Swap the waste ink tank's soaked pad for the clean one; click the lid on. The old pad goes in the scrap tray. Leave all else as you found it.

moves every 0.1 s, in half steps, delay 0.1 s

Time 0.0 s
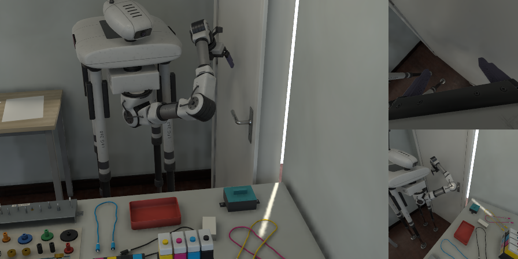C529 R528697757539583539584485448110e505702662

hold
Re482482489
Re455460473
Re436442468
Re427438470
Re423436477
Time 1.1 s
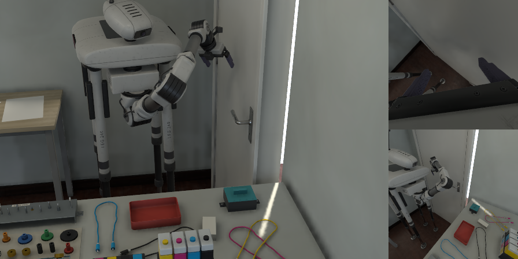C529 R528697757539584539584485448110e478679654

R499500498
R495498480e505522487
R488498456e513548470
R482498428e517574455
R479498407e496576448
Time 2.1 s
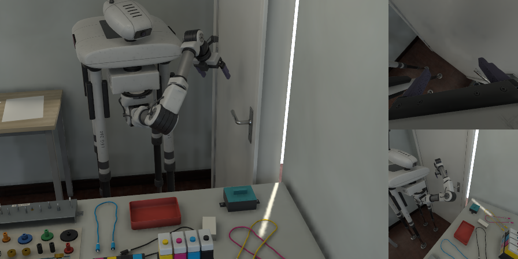C529 R522699721541583538581486444110e468705634

R499526393501516502500e439558465
R503528394501520504460e443552472
R507532395501522504460
R509534395501522504466
R507534395501522502500e419528485
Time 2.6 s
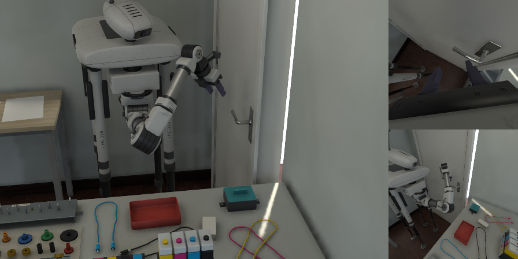C529 R523706693544584532571489430041e453720626

R507534395501522502500e418524489
R505532396501522502500
R506532397503520505500
R507532395503520505500
R507532395501522502500e442506502
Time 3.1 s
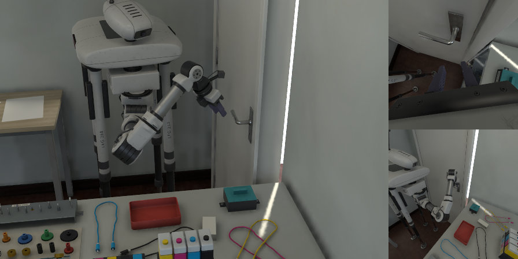C529 R525715665547585526557494418036e437728624

R507534395501522502500e446502503
R505532396501522502500
R506534397501522502500
R507534395501522502500
R507532395501522504500
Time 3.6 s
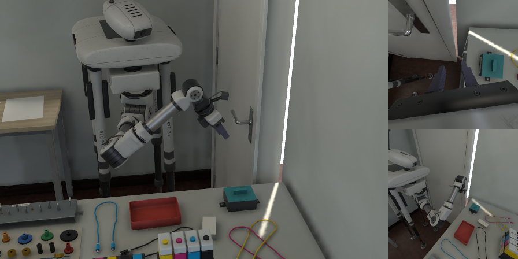C529 R526723640549585519541496409036e428730625

R505532394501520504500
R505532396501520502500
R506534397501522502500
R510538400501522502500
R520548418501518502500
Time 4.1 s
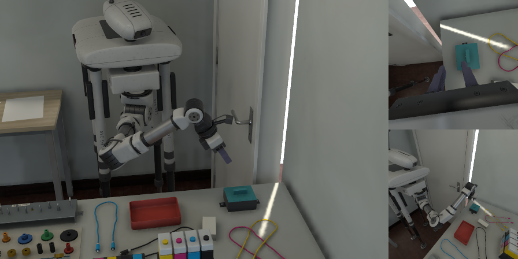C529 R528732613549586511524499403036e427732625

R527560441501514502500
R528556470e519528498
R525542492e515526499
R515522499e508516500
hold
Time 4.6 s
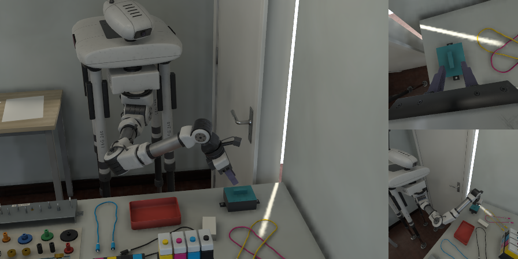C529 R534745602549587508516501401036e431737624

hold
hold
R506518508
R513538513
R521552515500502500500
R523552514
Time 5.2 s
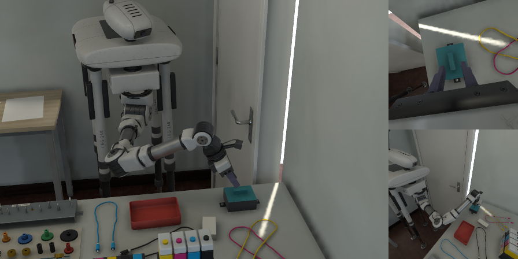C529 R536750604549587508516500401036e431741625

R520544509
R517530504
R510516502
hold
hold
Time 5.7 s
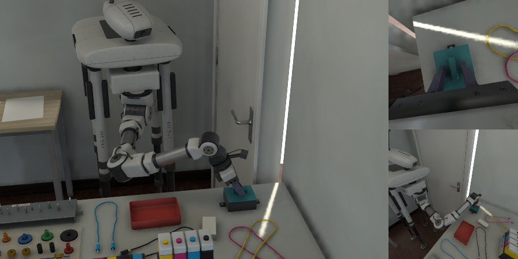C529 R540759606549587508515500401036e433745625

R500500500500500500464
R500500500
hold
hold
hold
hold
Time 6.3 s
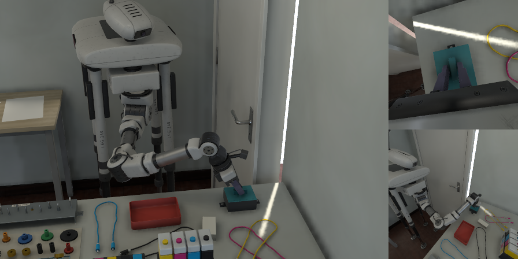C529 R540759605549587507515500401014e433745625

hold
hold
R500482500
R500462500
R498444501
R494446501
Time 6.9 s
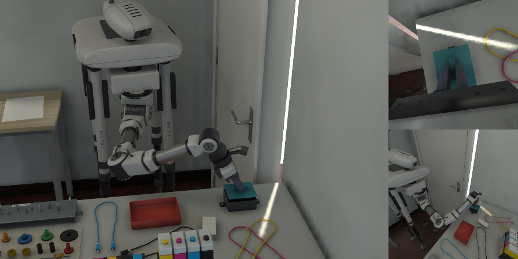C529 R540754605549587508515500401013e433743624

R477454501
R455464499
R426486501
R407504502e425528513
R397514502e417538519
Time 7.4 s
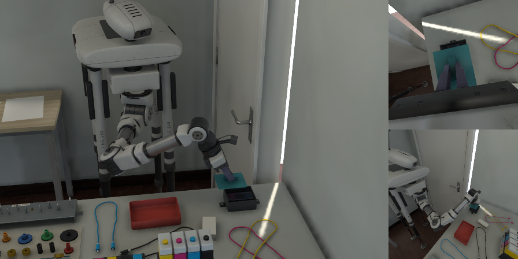C529 R526746606549587507515500401013e423740626

R397518502
R409528501
R428542501
R457556500
R480564499
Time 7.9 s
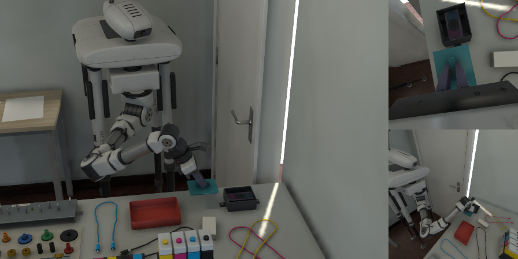C529 R506753606549587508515500401013e407748631

R496564501
R500558500
R500544500
R500528500500500500521
R500514500
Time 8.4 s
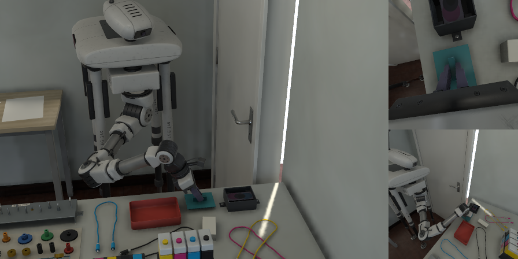C529 R505768606549587508515500401013e403758635

hold
hold
hold
hold
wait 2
R500478500
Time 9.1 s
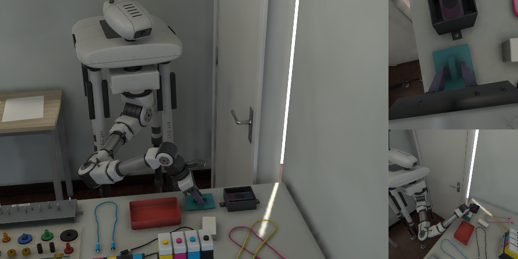C529 R505768606549587508515500401034e403759635

R502454500
R516432500e524460479
R535428498500500502520
R566446498
R592470495500500502500
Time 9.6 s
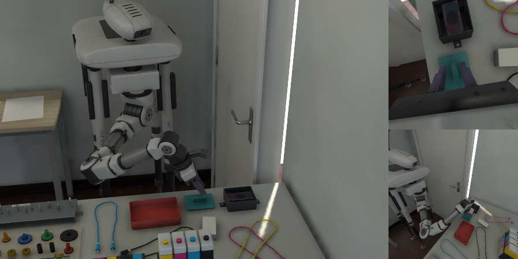C529 R508756606549587508515500401034e408751631

R606486495500500502500
R602494494497500503500
R575508496
R544518498
R517516498
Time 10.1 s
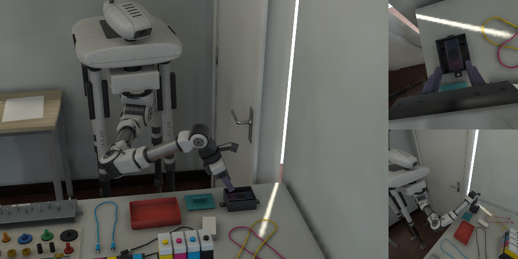C529 R532752605546588507515500401054e428741625

hold
R500502500500500500500
hold
R500504500
R508516502
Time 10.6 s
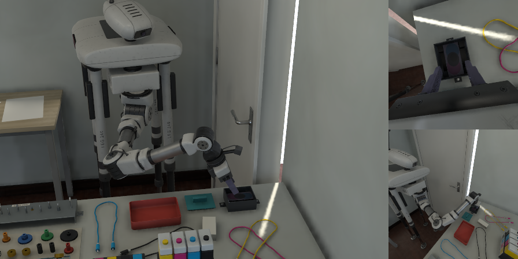C529 R534755604546588507515500401054e429742625

R516532502
R522544503e514526501
R524548502e516528502
R520540503e514522501
R514528501
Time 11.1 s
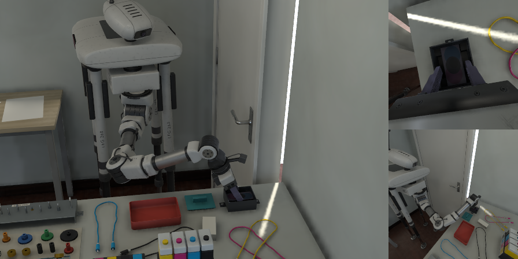C529 R539765605546588507515500401054e432747625

R508514502
hold
hold
R500500500500500500489
hold
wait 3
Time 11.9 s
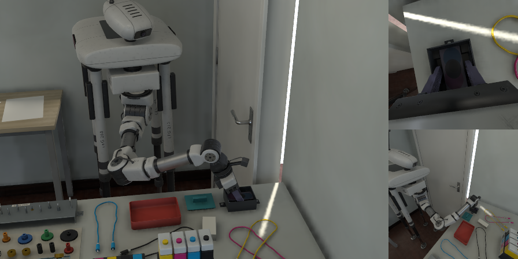C529 R540767605546588507515500401046e433748625

hold
hold
R500500500500500500497
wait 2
R500478500
R500454500
R500432500
R494426499502502500500
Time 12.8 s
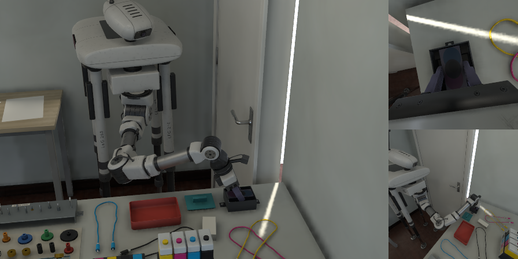C529 R540761605546588507515500401045e434743625

R473432491502516500500
R448448485500532500500
R423472477500546500500
R408494472500556500500e414506514
R398504469500562500500e411514520
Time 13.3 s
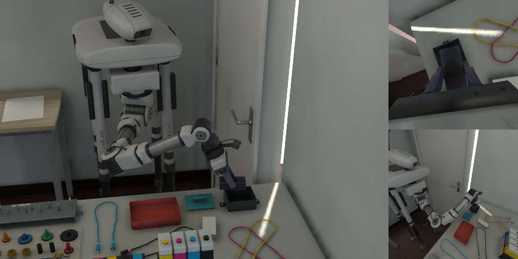C529 R530748602546589498495500400045e426737625

R396506469500562500500e416512523
R396506469500560500500
R396506471500560500500
R395506473500562500500
R395504473502562500500
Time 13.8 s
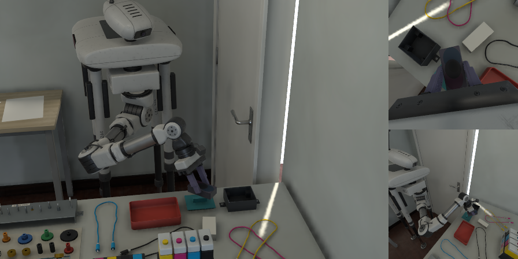C529 R503749594539588473443500418045e404740631

R394504472501562502500
R394504472500560502500e450498529
R395504473500560500500e447486532
R403508477500556500500e446466534
R432518484500540500500
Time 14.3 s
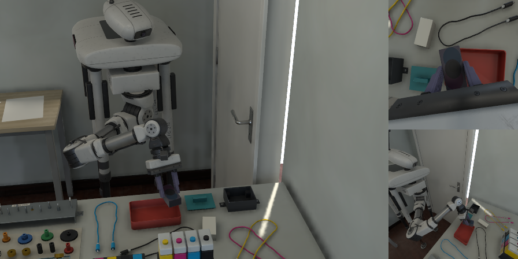C529 R473751586516589456406501467045e386736641

R465530493500520500500
R488524497
R496510499500502502500
hold
hold
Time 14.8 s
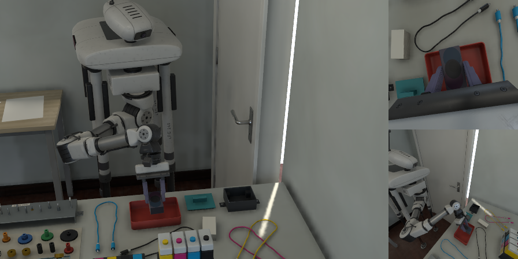C529 R466755584509588454402500480045e383737643

R495514503
R490530506
R493544504
R498548501
R500540500
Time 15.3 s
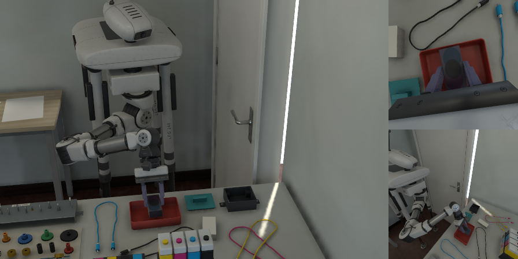C529 R464761585509588454402500480045e381740645

R500528500500500500511
hold
R500504500
hold
hold
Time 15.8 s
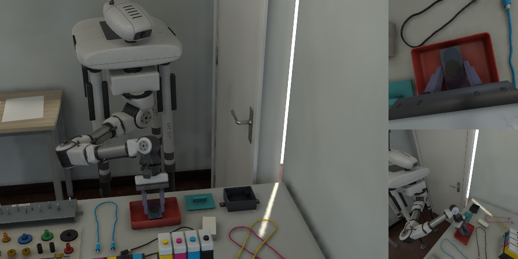C529 R465767585509588454402500480056e380744646

hold
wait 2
R500480500
R502458500
R513438497500502500500
R527432492500504500510
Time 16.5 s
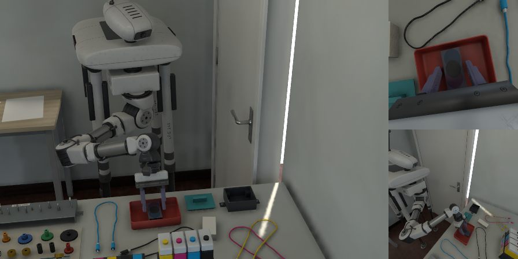C529 R465761585509588454402500480056e382739644

R555450486500506500500
R581474480498510500500
R596490476498512500500
R599496474496512499500
R599498474496512499500e597484458
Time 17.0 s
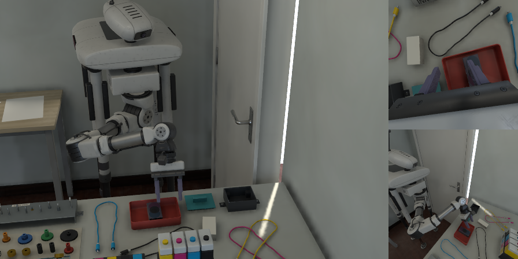C529 R483752580505588453401500488066e401730632

R599498474496512499500e597486464
R596498476498510500500e598486470
R590498476496510499500
R563510484
R535520490498504500500
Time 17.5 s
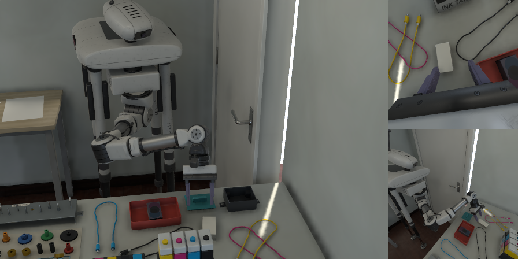C529 R508752574501587450400500498066e425726625

R514516495
hold
hold
hold
R500518490500502500500
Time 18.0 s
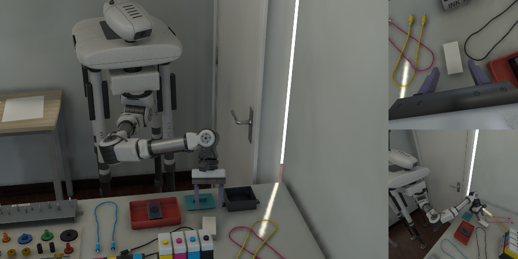C529 R511754573500587450400500499066e426727625

R501538478
R501552469500504500500
R501554469
R500544475
R500532484
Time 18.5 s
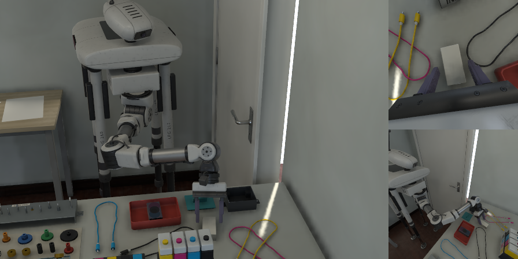C529 R511766567499587450400500502066e428733625

R500516490
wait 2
R500498502500500500477
hold
R500500500
hold
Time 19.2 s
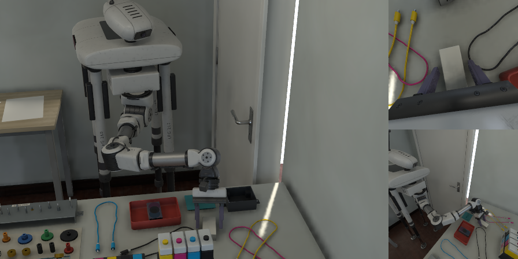C529 R511768566499587450400500502066e428734625

hold
hold
hold
hold
R500480500
R501456502500498500500
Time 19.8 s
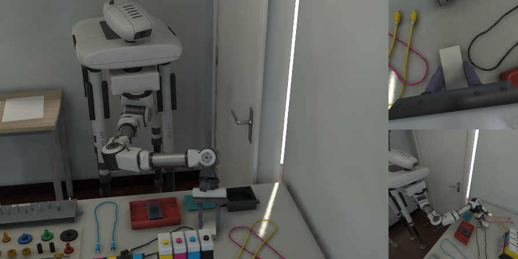C529 R511768566499587450400500502044e428733625

R508436510498488500500
R516430518500474500500
R524442528500460500500
R532462537500450500500
R535480541500444500500
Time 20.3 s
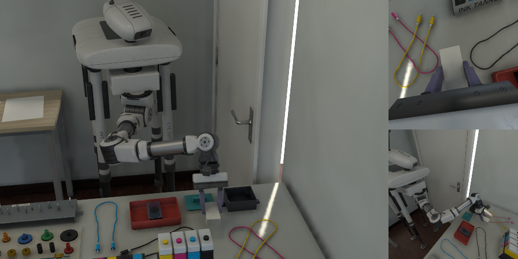C529 R515753570510587451402500480044e426727625

R537490542500442500500
R537496542500442500500e487520501
R537498544500442500500e496524499
R535496543500444500500
R534496545500444500500
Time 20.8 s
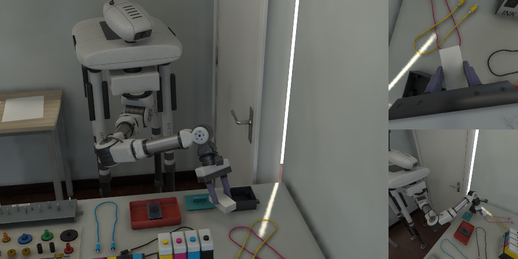C529 R524751581531587461422500437044e423730625

R534496547500442500500
R534498547502442500500
R532498547502442500500
R532496547500442500500
R532498547500442500500
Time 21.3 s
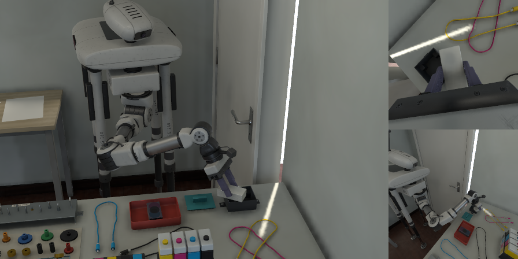C529 R532750593547587482464500407044e425734625

R530498546500444500500
R527504543500450500500
R522514536500458500500
R513526522500474500500
R504532507500490500500
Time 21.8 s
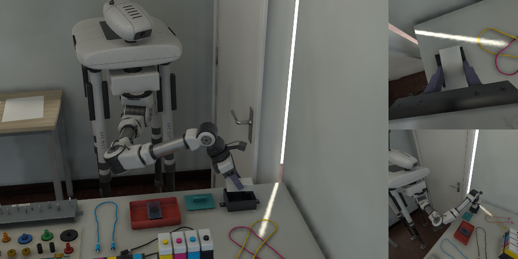C529 R540750604550587505511500401044e431737624

R500522500
hold
hold
hold
R500510500e502512500
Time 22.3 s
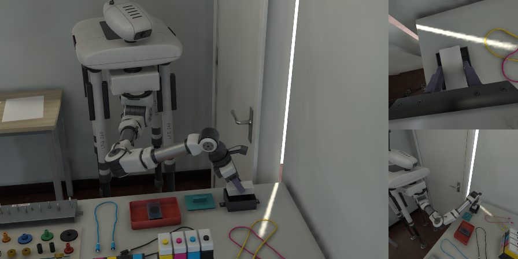C529 R540755605550587507515500401044e431739624

R498520500
R500530500
R500532498
R500536500
R498536500
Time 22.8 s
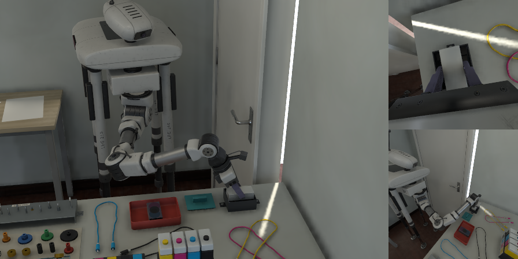C529 R540761605550587507515500401044e431743625

R500528500
R500520500500498500509
R500512500
R500506500500500500500
hold
